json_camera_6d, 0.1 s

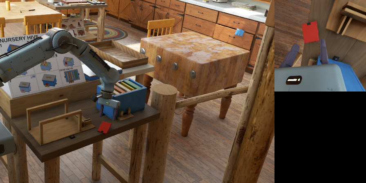R -177 117 1537, -22 97 10, -94 -24 26, 62. Base. Camera 852, 10 -90 -43
{"arm": {"position": [-0.177, 0.117, 1.537], "rotation": [-0.281, 0.039, -0.959, -0.935, -0.235, 0.265], "gripper": 0.062}, "base": [0.000, 0.000, 0.000]}

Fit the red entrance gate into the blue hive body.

{"arm": {"position": [-0.179, 0.137, 1.544], "rotation": [-0.289, 0.033, -0.957, -0.933, -0.233, 0.274], "gripper": 0.062}, "base": [0.000, 0.000, 0.000]}
